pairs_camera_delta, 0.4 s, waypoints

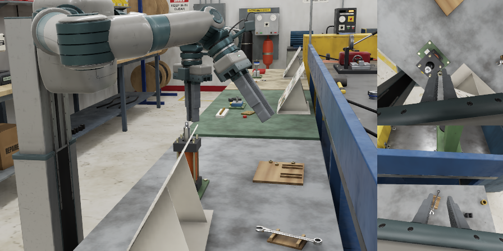R 186 -28 1085, 56 83 -2, -36 22 -91, 38. L 14 -25 1421, 2 97 23, 67 16 -72, 12. Base. Camera 561, -3 -97 -23

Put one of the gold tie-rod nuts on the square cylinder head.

R: position x=+0 y=+0 z=+0 | L: position x=-1 y=+39 z=+8 rotation rx=-0.2 ry=+0.0 rz=+0.1 grip=-12 | base forward=+0 left=+0 turn_left=+0.0
